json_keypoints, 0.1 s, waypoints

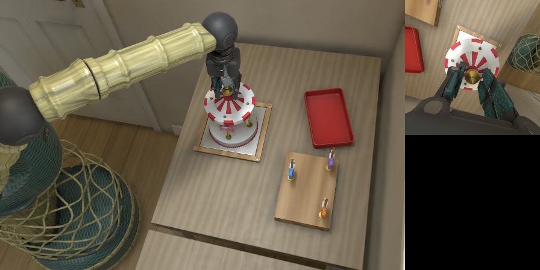R 823 -81 220, -1 2 -100, -96 29 2, 37. Camera 817 -785 1177, -7 51 -86, 98 -11 -15
{"arm": {"points": [824.7, -83.5, 340.2, 850.2, -89.6, 219.6, 795.7, -73.2, 220.7]}}

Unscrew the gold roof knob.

{"arm": {"points": [824.9, -83.2, 339.5, 849.4, -93.1, 219.1, 797.3, -70.2, 220.0]}}
